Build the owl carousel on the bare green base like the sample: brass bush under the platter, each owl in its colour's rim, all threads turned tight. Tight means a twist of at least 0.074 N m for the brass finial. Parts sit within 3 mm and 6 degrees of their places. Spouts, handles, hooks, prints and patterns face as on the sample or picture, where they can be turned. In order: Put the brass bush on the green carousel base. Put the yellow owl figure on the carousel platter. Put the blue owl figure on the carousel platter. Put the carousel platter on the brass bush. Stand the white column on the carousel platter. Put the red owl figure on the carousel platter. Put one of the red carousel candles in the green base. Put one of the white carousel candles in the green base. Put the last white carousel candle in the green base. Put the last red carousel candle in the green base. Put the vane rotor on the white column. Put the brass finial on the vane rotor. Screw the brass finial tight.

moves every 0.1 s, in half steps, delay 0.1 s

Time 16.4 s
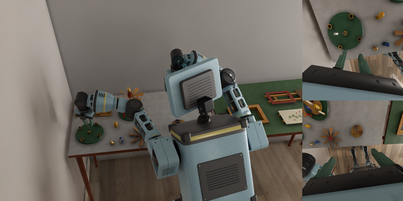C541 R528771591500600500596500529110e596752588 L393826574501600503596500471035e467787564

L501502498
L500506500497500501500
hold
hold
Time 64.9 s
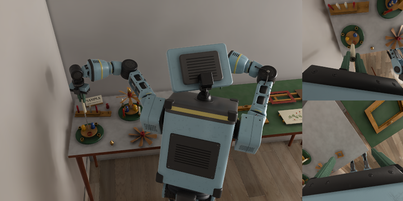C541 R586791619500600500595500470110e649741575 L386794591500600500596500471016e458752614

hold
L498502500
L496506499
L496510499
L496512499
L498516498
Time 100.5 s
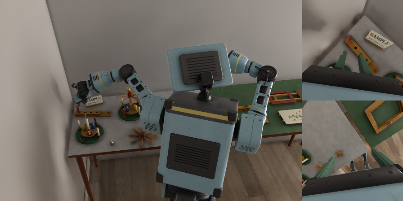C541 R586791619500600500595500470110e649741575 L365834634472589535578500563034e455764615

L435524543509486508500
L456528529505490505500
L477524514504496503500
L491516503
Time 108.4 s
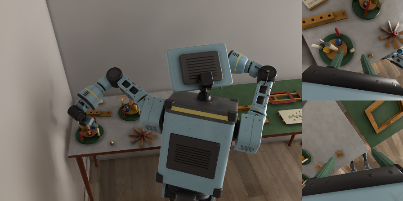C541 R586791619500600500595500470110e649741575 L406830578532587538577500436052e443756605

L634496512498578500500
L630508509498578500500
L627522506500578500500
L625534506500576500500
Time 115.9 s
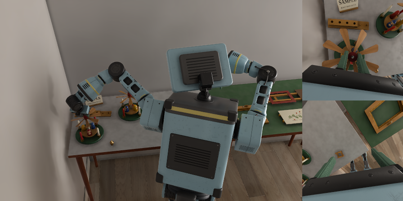C541 R586791619500600500595500470110e649741575 L385825592508589545598500481027e443747602

hold
hold
L500502500
L500500500500500500519
hold
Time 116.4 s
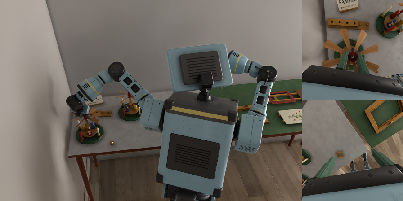C541 R586791619500600500595500470110e649741575 L385825592509589545598500481037e443747602

hold
hold
L500498498500500500504
L501492492500498500500
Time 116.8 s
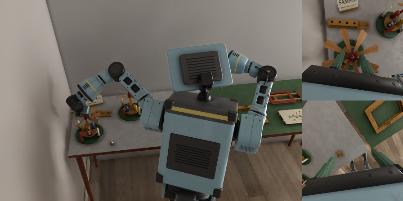C541 R586791619500600500595500470110e649741575 L385824592508589545598500481050e443747602

L505484481498496502500
L514478454491488503500
L523476429486478501500
L537482409480468500500
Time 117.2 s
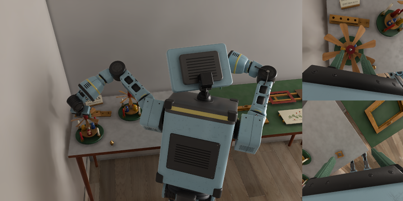C541 R586791619500600500595500470110e649741575 L388820582503591541600500491050e445746603

L550494401476462500500
L563514418474458497500
L573534442474456495500
L586554473473458493500
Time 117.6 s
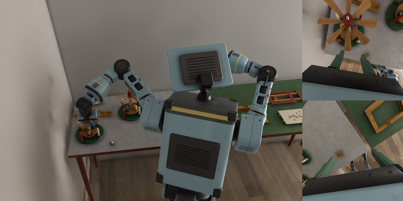C541 R586791619500600500595500470110e649741575 L399821566495597525598500517050e450747607

L594568495473458491500
L592580506477460490500
L582586507481466491500
L560584505485476491500
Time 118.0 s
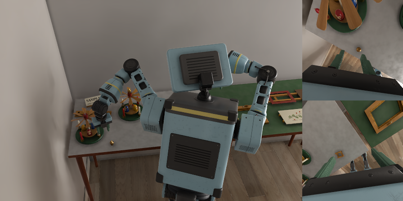C541 R586791619500600500595500470110e649741575 L421839565497600504587500549050e466754618

L538578503491484494500
L518560503
L504540501
L500520500
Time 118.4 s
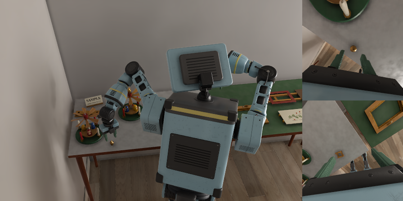C541 R586791619500600500595500470110e649741575 L426853565500600500584500555050e466760619

hold
L500500502
hold
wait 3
L500508502
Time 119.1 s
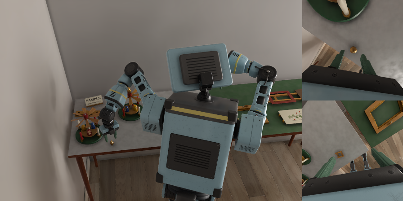C541 R586791619500600500595500470110e649741575 L426854565500600500584500555050e465760619

L502518502
L502530502
L500538502
L500540500
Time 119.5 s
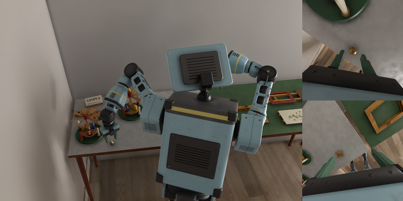C541 R586791619500600500595500470110e649741575 L426858566500600500584500555050e463763619

L500534500
L500520500
hold
hold
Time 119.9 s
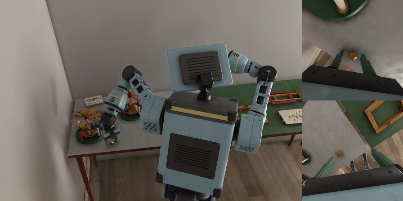C541 R586791619500600500595500470110e649741575 L426864566500600500584500555050e462766619

L500500500500500498471
hold
hold
hold
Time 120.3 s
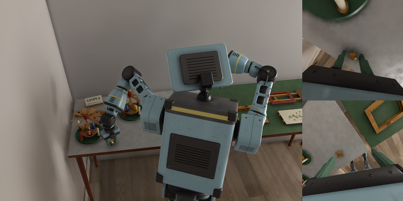C541 R586791619500600500595500470110e649741575 L426864566500600500584499555033e461766618

L500498500
L500486500
L500468500500500500496
L500440502
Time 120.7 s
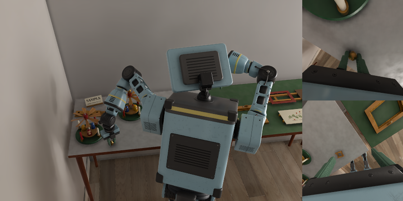C541 R586791619500600500595500470110e649741575 L426863566501600500584499555024e462765618

L498414502500498500500
L491396506500488500500
L479388515500478500500
L461388524500462500500
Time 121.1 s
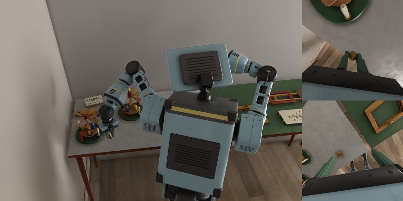C541 R586791619500600500595500470110e649741575 L424843567500600500580500560024e471754620

L445394533500448500500
L434400539500438500500
L427408544500432500500
L418422548502430500500
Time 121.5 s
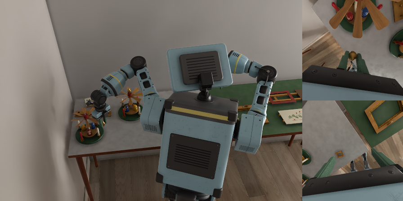C541 R586791619500600500595500470110e649741575 L412820574500600500551500586024e472749619

L412438551502430500500
L411464553500434500500
L416488552500442500500
L432508541502456500500
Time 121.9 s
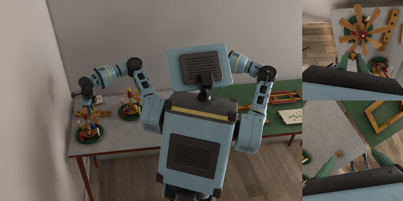C541 R586791619500600500595500470110e649741575 L394809585501600499503501600024e462753616

L455520526502472502500
L477524514502486502500
L493518505
L498510500
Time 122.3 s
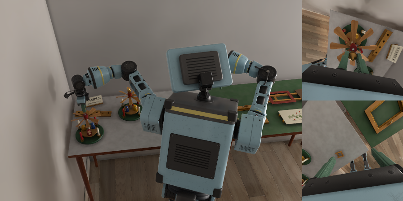C541 R586791619500600500595500470110e649741575 L385813590500600500484500599024e458756615

hold
hold
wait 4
L500502502
L500506502
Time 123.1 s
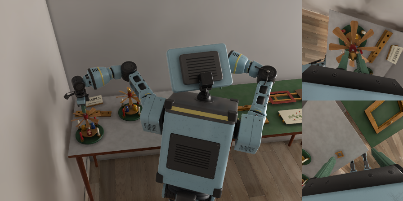C541 R586791619500600500595500470110e649741575 L385814590500600500484500599024e458756615

L500512502
L500516500
L500516500
L500514500
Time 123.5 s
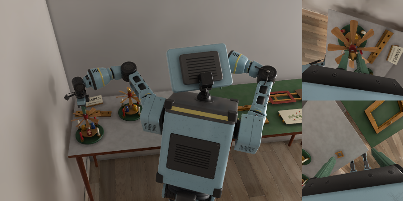C541 R586791619500600500595500470110e649741575 L385816591500600500484500599024e458757615

L500510500500506498500
L500506500500520498500e500494498
L500504500500554500500
L500504500500586500500
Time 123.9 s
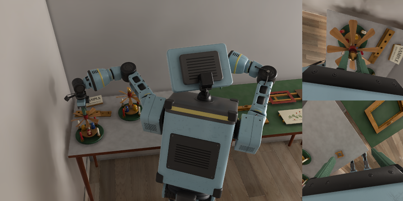C541 R586791619500600500595500470110e649741575 L385818590500600500491500600024e457757615

L500504500498602500500
L500504500498608500500e501480494
L500504502498612500500
L500504502498612500500
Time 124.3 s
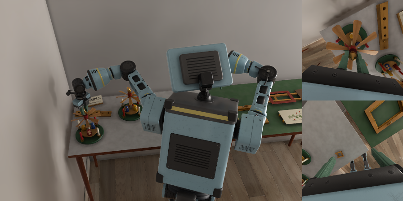C541 R586792619500600500595500470110e649741575 L385818590500600500566500575024e457752614

L500504502498612502500
L500504502498612502500e499476492
L500504502498612502500
L500504502498612500500
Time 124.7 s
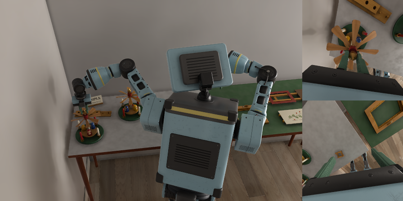C541 R586792619500600500595500470110e649741575 L385818590500600500600500502024e457747612

L500504502500612500500
L502506502500614500500e501468486
L502506502500614500500
L502506502500612500500
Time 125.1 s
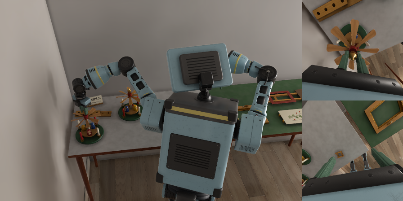C541 R586791619500600500595500470110e649741575 L385818590500600500568500427024e456741609

L502506502500612500500
L502506502500612500500e492466476
L502506502498612500500
L502506502498612500500
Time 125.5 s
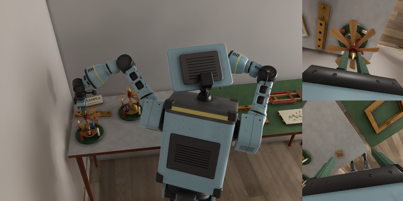C541 R586791619500600500595500470110e649740575 L384818591499600500491500400024e455734604

L502506500498612500500
L502506500498610500500e488466465
L502506500498608500500
L502506500498604500500e490478474
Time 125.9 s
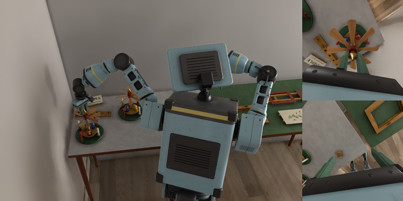C541 R586792619500600500595500470110e649741575 L385818591500600501421500439024e453727597

L502506500498602500500e494490487
L502506500498602500500e498500498
L502506500498602500500e503506507
L502506500498602500500e499504504
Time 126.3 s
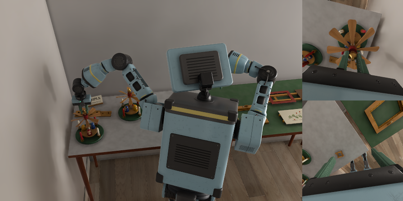C541 R586792619500600500595500470110e649741575 L385818591500600501401500511024e452726596

L502506500500600500500e503508509
L502506500500596500500e506518521
L500506500498578500500e508524526
L500506500500544500500e505516517
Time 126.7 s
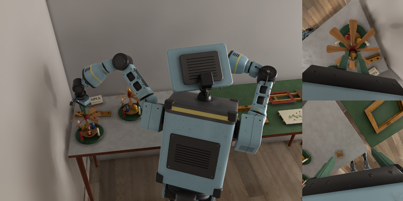C541 R586791618500600500595500470110e649741575 L385818591500600500427500568024e453728598

L500506500500518500500
hold
hold
L500506500500500500510
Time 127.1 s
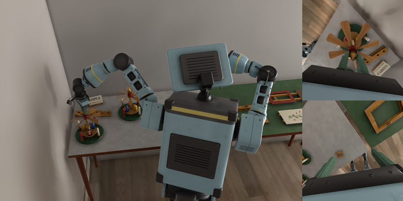C541 R586791619500600500595500470110e649741575 L385818591500600500443500582024e453730600

hold
hold
hold
L500498500500496500500
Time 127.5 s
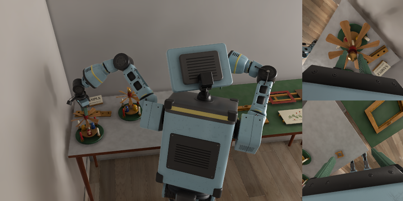C541 R586791619500600500595500470110e649741575 L385819591501600500443500582034e453730600

L500498500500478500500
L500500500500456500500
L500500500500426500500
L500500500500402500500
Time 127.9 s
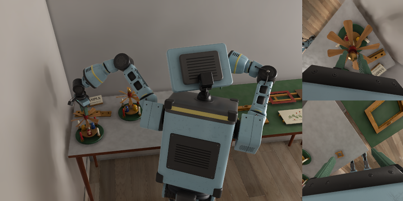C541 R586791619500600500595500470110e649741575 L385819591501600500425500566034e454733602

L500500502500392500500
L500500502500390500500
L500500500502390500500
L498500500502390500500
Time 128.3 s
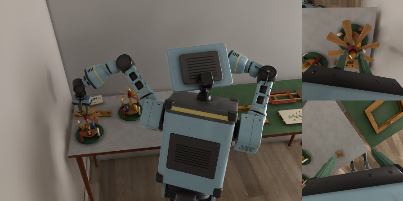C541 R586791619500600500595500470110e649741575 L385819591500600500400500491034e456739608

L500500500500390500500
L500500500500390500500
L500500500500388500500
L498500498500388500500
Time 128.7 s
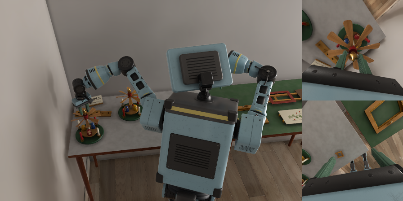C541 R586791619500600500595500470110e649741575 L385818591500600500440500420034e457746611

L498500498502390500500
L500500500502390500500
L500500500500390500500
L500500500500390500500
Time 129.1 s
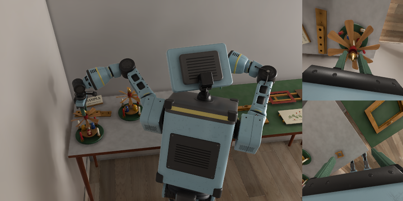C541 R586791619500600500595500470110e649741575 L385818591500600500519500402034e457751613

L500500498500388500500
L500500498502388500500
L500500500502390500500
L502500500500390500500
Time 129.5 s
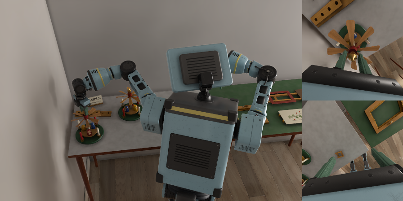C541 R586791619500600500595500470110e649741575 L385818591499600500585501448034e458756615

L502500500500388500500
L500500500502388500500
L500500500502390500500
L500500500500390498500
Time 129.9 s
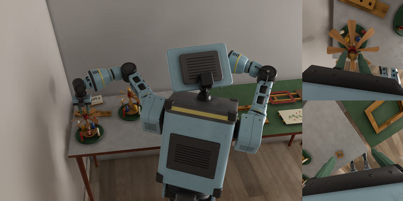C541 R586791619500600500595500470110e649741575 L385818591499600500596501528034e458759616

L500500500500390498500
L500500500502390500500
L500500500502392502500
L502500500500398500500
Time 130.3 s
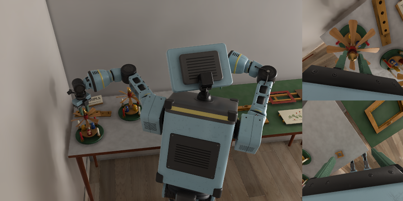C541 R586791619500600500595500470110e649741575 L385818590500600500544500590034e457762616

L502500500500426498500
L500500500500458500500
L498500500500482500500
hold
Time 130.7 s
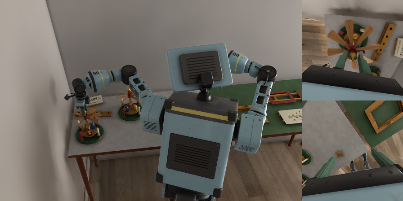C541 R586791619500600500595500470110e649741575 L385818590501600500500500600034e457763616

hold
L500500502500500500487
hold
L502500500
